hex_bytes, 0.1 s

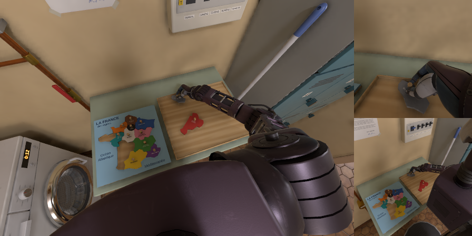R 2 622 460, -59 81 -5, -8 0 100, 1, tips 13 29 104, 13 49 105, 6 37 58, -8 34 52, -17 33 47. Camera 1545, 0 89 45, 100 0 0

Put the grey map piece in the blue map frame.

81F8077CC800800800FFF800800800800800800800800800800800800800800800
